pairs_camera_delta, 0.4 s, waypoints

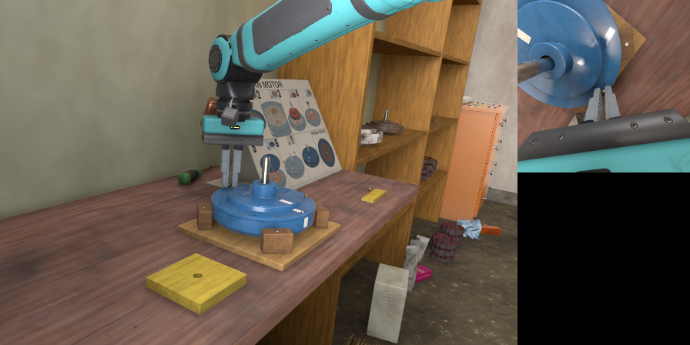R -56 14 782, -8 96 26, -97 -2 -22, 7. Camera 297, 7 -96 -26

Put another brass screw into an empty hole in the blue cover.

position x=+0 y=+2 z=+1 rotation rx=-0.1 ry=+1.3 rz=+0.3 grip=-7
